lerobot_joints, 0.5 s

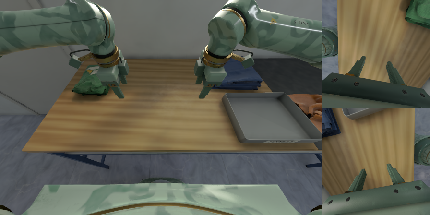R joints 105 40 -86 114 -126 115 127, 456 -150 174, 9 0 -100, -100 0 -9, 60. L joints 111 40 -94 114 129 -107 18, 456 148 175, 9 -1 -100, 100 0 9, 60. Torso joints 288. Base. Head 0 55. Camera 158 0 473, 57 0 -82, 0 -100 0
{"right_j1.pos": 104.8, "right_j2.pos": 39.9, "right_j3.pos": -86.1, "right_j4.pos": 114.4, "right_j5.pos": -125.8, "right_j6.pos": 114.7, "right_j7.pos": 126.5, "right_grip.pos": 54, "left_j1.pos": 111.3, "left_j2.pos": 39.8, "left_j3.pos": -93.8, "left_j4.pos": 114.3, "left_j5.pos": 129.1, "left_j6.pos": -106.6, "left_j7.pos": 18.4, "left_grip.pos": 55, "t1.pos": 288.3, "forward.pos": 0.0, "left.pos": 0.0, "turn_left.pos": 0.0, "pan.pos": 0.0, "tilt.pos": 55.0}

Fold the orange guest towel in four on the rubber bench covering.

{"right_j1.pos": 104.9, "right_j2.pos": 39.8, "right_j3.pos": -86.1, "right_j4.pos": 114.4, "right_j5.pos": -125.8, "right_j6.pos": 114.7, "right_j7.pos": 126.6, "right_grip.pos": 54, "left_j1.pos": 111.3, "left_j2.pos": 39.9, "left_j3.pos": -93.8, "left_j4.pos": 114.4, "left_j5.pos": 129.1, "left_j6.pos": -106.6, "left_j7.pos": 18.3, "left_grip.pos": 55, "t1.pos": 288.3, "forward.pos": -7.5, "left.pos": -125.3, "turn_left.pos": -0.1, "pan.pos": 0.0, "tilt.pos": 55.0}
